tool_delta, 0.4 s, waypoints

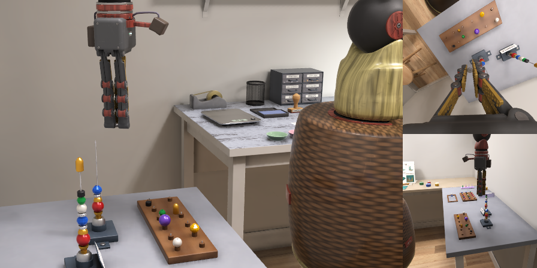R -149 232 987, 0 100 1, -14 1 -99, 12. Camera 449, 0 26 97, 100 -1 0

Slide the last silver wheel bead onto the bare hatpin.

R471550495500500503496
